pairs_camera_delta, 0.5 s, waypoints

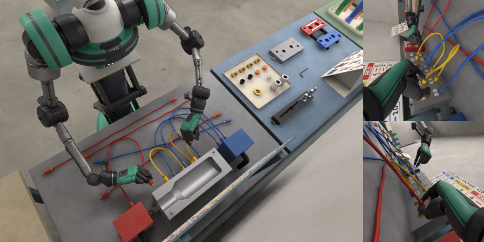R -147 257 975, 72 49 48, 67 -68 -31, 5, tips 15 33 124, 16 60 125, 7 45 63, -10 42 56, -22 41 51. L 54 89 1011, 32 83 46, 79 -50 35, 15, tips 15 -26 124, 15 -67 126, 7 -44 74, -10 -40 66, -22 -39 59. Base. Camera 1068, 10 -45 -89

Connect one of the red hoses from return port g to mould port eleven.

R: position x=+40 y=+4 z=+27 rotation rx=+2.3 ry=+3.1 rz=-1.2 grip=-5 thumb thumb_x=+2 thumb_y=+17 thumb_z=-6 index index_x=+3 index_y=-16 index_z=-6 middle middle_x=+0 middle_y=-1 middle_z=+1 ring ring_x=+0 ring_y=+0 ring_z=+0 little little_x=+0 little_y=+0 little_z=+0 | L: position x=+0 y=+0 z=+0 grip=+1 thumb thumb_x=+0 thumb_y=+1 thumb_z=+0 index index_x=+0 index_y=+0 index_z=+0 middle middle_x=+0 middle_y=+0 middle_z=-1 ring ring_x=+0 ring_y=+0 ring_z=+0 little little_x=+0 little_y=+0 little_z=-1 | base forward=+0 left=+0 turn_left=+0.0
